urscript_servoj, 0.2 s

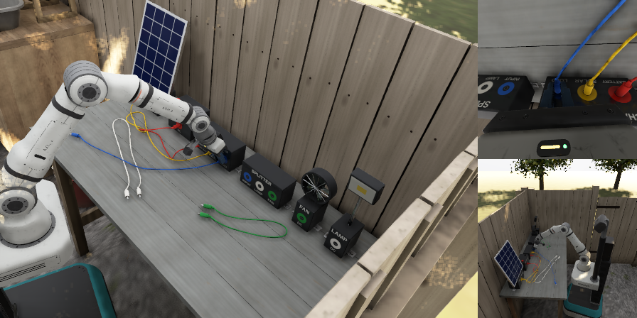R joints 3 32 93 -1 28 -19, 727 -33 53, 44 -3 -90, -25 96 -15, 12. Torso joints 371. Base. Camera 166 -963 986, 43 63 -65, 87 -49 11
servoj([0.0473, 0.5629, 1.6313, -0.0150, 0.4859, -0.3268])
rq_move(226)
set_torso([0.371])
set_base([0.000, 0.000, 0.0000])

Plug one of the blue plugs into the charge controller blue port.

servoj([0.0489, 0.5604, 1.6337, -0.0138, 0.4863, -0.3293])
rq_move(185)
